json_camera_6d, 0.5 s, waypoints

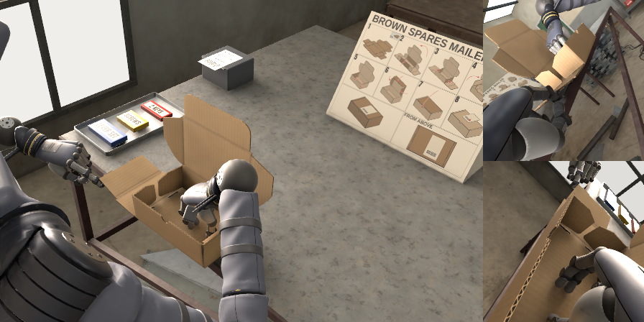R -86 142 1166, 4 76 65, -72 -44 54, 34, tips 15 23 124, 23 71 125, 6 72 125, -10 41 64, -21 39 58. L -371 56 1324, 53 69 49, -79 19 59, 0, tips 32 -78 95, 29 -108 122, 6 -40 64, -10 -37 59, -22 -38 54. Base. Camera 1565, 1 -79 -61
{"right": {"position": [-0.086, 0.142, 1.166], "rotation": [-0.696, 0.488, -0.527, -0.718, -0.436, 0.543], "gripper": 0.034, "thumb": [0.015, 0.023, 0.124], "index": [0.023, 0.071, 0.125], "middle": [0.006, 0.072, 0.125], "ring": [-0.010, 0.041, 0.064], "little": [-0.021, 0.039, 0.058]}, "left": {"position": [-0.371, 0.056, 1.324], "rotation": [-0.318, 0.696, -0.644, -0.785, 0.187, 0.590], "gripper": 0.000, "thumb": [0.032, -0.078, 0.095], "index": [0.029, -0.108, 0.122], "middle": [0.006, -0.040, 0.064], "ring": [-0.010, -0.037, 0.059], "little": [-0.022, -0.038, 0.054]}, "base": [0.000, 0.000, 0.000]}

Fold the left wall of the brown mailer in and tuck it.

{"right": {"position": [-0.085, 0.149, 1.171], "rotation": [-0.694, 0.485, -0.532, -0.719, -0.430, 0.547], "gripper": 0.035, "thumb": [0.015, 0.022, 0.124], "index": [0.024, 0.073, 0.125], "middle": [0.006, 0.072, 0.124], "ring": [-0.010, 0.041, 0.065], "little": [-0.021, 0.039, 0.058]}, "left": {"position": [-0.352, 0.032, 1.314], "rotation": [-0.518, 0.564, -0.642, -0.732, 0.096, 0.675], "gripper": 0.000, "thumb": [0.032, -0.078, 0.095], "index": [0.028, -0.112, 0.120], "middle": [0.006, -0.039, 0.065], "ring": [-0.010, -0.037, 0.059], "little": [-0.021, -0.037, 0.054]}, "base": [0.000, 0.000, 0.000]}
